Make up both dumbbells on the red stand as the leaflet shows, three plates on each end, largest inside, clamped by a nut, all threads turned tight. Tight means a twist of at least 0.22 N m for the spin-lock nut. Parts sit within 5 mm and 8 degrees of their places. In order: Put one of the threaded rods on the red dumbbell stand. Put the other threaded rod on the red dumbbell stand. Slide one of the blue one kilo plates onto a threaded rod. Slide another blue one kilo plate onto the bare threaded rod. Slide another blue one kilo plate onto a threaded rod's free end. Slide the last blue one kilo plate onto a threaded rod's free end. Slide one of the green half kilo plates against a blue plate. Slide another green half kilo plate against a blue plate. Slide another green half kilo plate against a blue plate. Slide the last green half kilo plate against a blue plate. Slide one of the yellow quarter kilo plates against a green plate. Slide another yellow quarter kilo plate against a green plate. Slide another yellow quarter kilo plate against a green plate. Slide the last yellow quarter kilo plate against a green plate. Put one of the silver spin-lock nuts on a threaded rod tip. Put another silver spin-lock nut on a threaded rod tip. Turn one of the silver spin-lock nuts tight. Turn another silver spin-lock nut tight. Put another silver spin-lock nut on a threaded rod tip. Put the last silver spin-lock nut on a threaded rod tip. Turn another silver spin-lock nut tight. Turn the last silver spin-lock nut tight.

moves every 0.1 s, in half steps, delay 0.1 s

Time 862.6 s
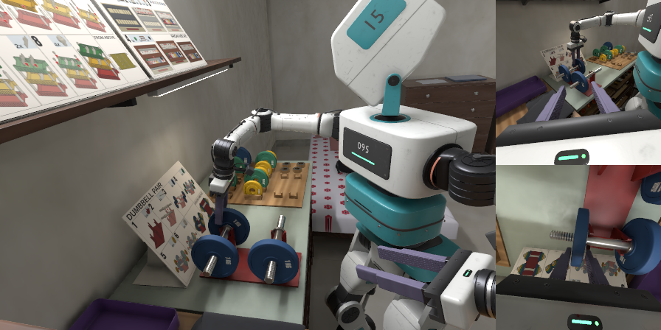C523 R458640461481598505477500403036e503572525 L545603358441530575579500562064e657573324

hold
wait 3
R500502502
hold
R498502500
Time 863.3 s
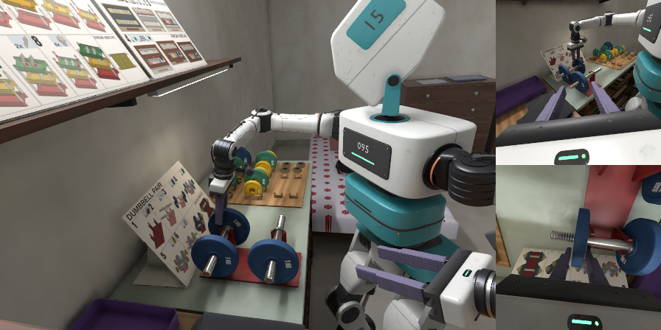C523 R458641461481598505477501403036e503573526 L545603358441530575579500562064e657573324

hold
hold
R506480499
R510456499500500500512
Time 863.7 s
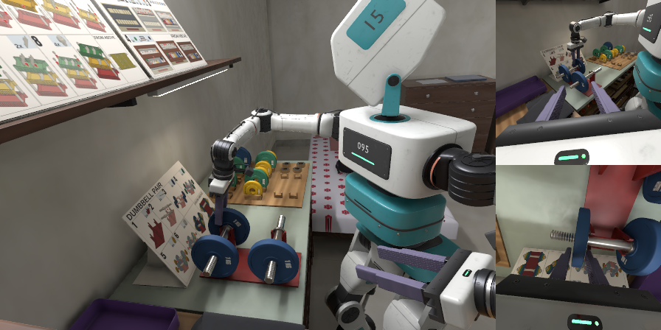C523 R458641461481598505477501403036e503573525 L545603358441530575579500562064e657573324

R512430501
R515416506
R513430529500502502500
R512456555500502504500e523480548
